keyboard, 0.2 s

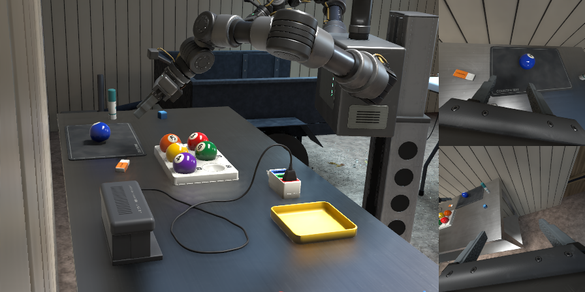R 73 239 2068, -71 61 -36, -32 17 93, 110. L -195 358 1389, -70 72 -2, -3 0 100, 65. Base. Camera 470, 1 31 95, 100 -3 0

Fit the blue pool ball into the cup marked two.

L> a44 f5 w20 e2
